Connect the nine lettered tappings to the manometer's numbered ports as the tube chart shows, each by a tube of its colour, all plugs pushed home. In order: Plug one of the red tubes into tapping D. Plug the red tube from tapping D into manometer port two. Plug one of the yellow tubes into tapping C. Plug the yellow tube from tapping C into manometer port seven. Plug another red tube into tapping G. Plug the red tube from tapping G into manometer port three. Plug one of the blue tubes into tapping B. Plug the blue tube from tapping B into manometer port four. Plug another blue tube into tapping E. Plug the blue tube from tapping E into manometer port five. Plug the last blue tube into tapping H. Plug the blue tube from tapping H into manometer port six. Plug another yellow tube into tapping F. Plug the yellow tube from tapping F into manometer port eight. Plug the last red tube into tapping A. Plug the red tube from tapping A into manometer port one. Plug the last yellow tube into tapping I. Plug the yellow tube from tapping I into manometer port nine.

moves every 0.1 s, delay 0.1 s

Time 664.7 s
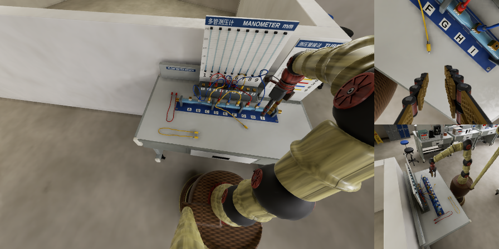C560 R607645348505600492582501557030e561530270

R483545505
R481550506500499499500
R483552505500499499500
R486550504
R492543502
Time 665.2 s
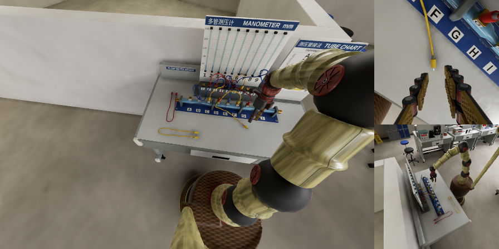C560 R599670351506599490581501558030e564536283

R495535500
R498525499
R499516499
R500508500
R500504499
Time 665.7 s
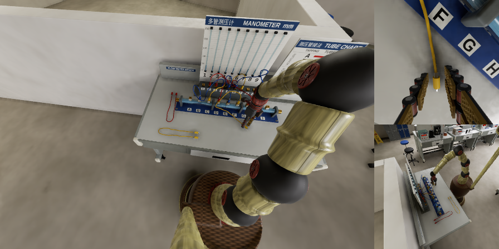C560 R597685352506599491581501558030e566540290

hold
R499500499
hold
hold
R500500499499500500470
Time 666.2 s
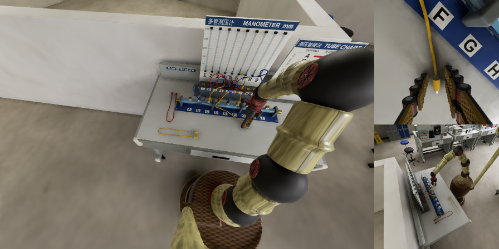C560 R597685352506599491581500558030e567540291

hold
hold
hold
hold
hold
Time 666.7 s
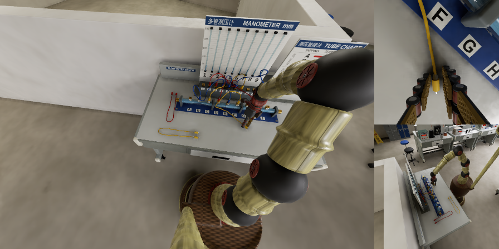C560 R597685352506599491581500558014e566540291

hold
hold
hold
hold
hold
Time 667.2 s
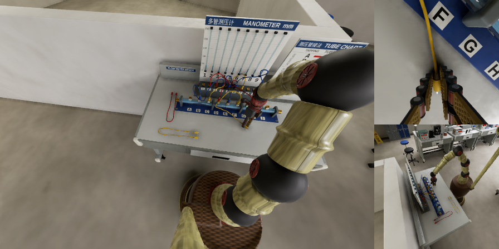C560 R597685352506599490581501558012e567540291

hold
R500492500
R500482501501499501500
R501468506505499504500
R502458510509500508500
